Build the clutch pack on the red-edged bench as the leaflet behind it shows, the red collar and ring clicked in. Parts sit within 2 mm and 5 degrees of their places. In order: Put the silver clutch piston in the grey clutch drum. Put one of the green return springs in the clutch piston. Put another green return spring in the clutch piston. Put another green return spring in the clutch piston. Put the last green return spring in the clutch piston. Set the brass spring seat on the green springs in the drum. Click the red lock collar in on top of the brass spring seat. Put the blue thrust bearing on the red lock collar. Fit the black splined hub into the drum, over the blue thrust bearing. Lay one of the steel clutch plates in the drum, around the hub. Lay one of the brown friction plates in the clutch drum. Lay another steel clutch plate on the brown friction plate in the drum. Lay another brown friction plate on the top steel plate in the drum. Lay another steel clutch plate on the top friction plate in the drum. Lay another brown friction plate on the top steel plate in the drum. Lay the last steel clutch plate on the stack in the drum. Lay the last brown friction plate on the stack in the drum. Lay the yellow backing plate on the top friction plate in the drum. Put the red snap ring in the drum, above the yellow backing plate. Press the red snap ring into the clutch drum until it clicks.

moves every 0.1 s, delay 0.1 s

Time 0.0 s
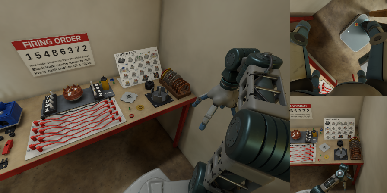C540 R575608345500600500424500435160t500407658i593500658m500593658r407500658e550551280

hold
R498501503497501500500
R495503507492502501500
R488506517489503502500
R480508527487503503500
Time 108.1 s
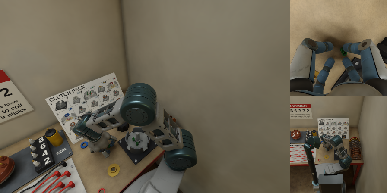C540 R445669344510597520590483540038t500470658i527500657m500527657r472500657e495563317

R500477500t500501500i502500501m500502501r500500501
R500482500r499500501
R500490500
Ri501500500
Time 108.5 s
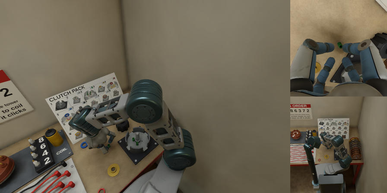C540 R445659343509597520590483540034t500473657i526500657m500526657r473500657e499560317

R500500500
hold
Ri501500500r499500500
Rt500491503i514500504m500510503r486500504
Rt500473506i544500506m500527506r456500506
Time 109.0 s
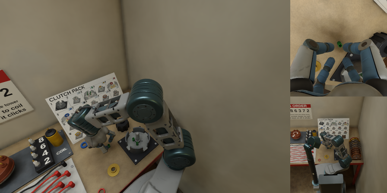C540 R445658343510597520590483540036t500472658i528500657m500527658r473500657e499559317

Rt500450504i574500495m500544505r426500495
Rt500447498i580500480m500550500r419500480
Rt500466496i559500476r440500476
Rt500482495i532500481m500522496
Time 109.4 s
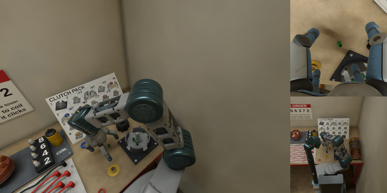C540 R445658343510597520590483540133t500420662i601500654m500572663r399500654e499559317

Rt500491497i515500489m500516495r486500489
hold
Rt500502499m500502498
R497501500500501501500t500502500i499500501m500499500r500500499
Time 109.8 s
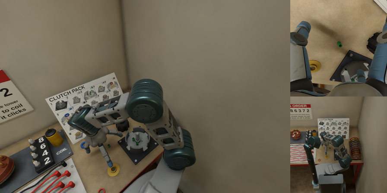C540 R445658343510597520590483540160t500408658i624500639m500591658r377500639e499559317

R494501501500502501500t500504500i500500499m500496500r499500499
R492501502501503501500t500504499m500497499
R492501502501503502500t500510499i501500499m500491499
R493501501500503502500t500511500m500490500
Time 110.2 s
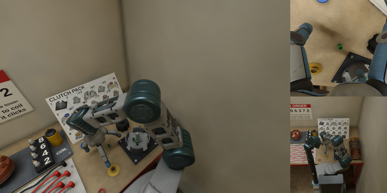C540 R443658344509597521591484537154t500414658i624500638m500587658r376500638e498560317

R493501501500503502500t500512500m500489500
R492502501501503502500t500511500m500489500
R492502501501503502500t500510500m500489500
R492501501501503502500t500505500m500489500
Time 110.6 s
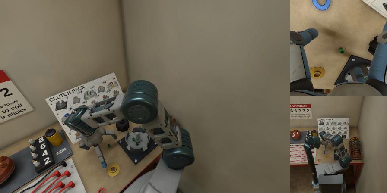C540 R440659345507598521593486533127t500428657i624500638m500574658r375500638e496561318

R492501501500503501500t500510500m500489500
R493501501500503501500t500511500m500489500
R493501501501503502500t500502500i499500500m500498500r501500501
R493501501501502502500t500502500i498500502m500496500r504500504
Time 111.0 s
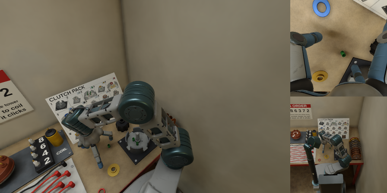C540 R436660345506598521595488528103t500440657i624500638m500562658r375500638e494562318

R492501501501502502500t500510500i500500499m500491500r501500500
R492502501500503502500i501500499m500489500
R493501501500503502500t500512500i501500499m500488500
R493501501501503501500t500512491m500488495
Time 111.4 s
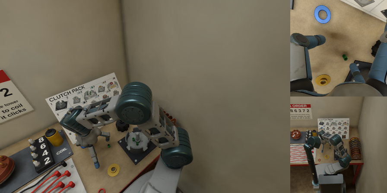C540 R433660346504598522596490524087t500448658i624500638m500554658r377500639e492563318

R492501502501503501500t500512483m500488486
R492502501500503502500t500511478m500488481
R493501501500503502500t500512478m500487474
R493501501501502502500t500511485m500488480
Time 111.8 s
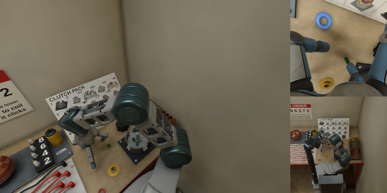C540 R430661346503597522598492520058t500463639i624500638m500539644r376500639e489564319

R492501501501502502500t500503496m500494493
R492501501501503502500t500498499i497500503m500501501r501500501
R493501502500503502500t500502499i500500501m500499498r500500499
R496501501t500502498m500499496
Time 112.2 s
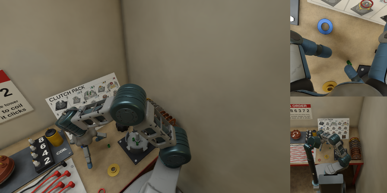C540 R426661347502597523599494516045t500468630i623500639m500532632r377500639e487565319

Rt500504498i501500499r499500499
Rm500497498
Ri499500501m500497498r500500501
R499499501501501500500i500500499m500499499r500500501
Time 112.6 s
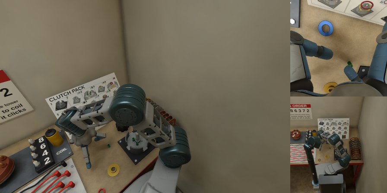C540 R426661347501597523599495515039t500472627i624500638m500530628r376500638e487565319

R498495506504503501500t500501500i499500501m500499499r503500503
R496490513507505503500i501500499m500499500r500500499
R494485520510507505500r499500499
R493482525512509506500
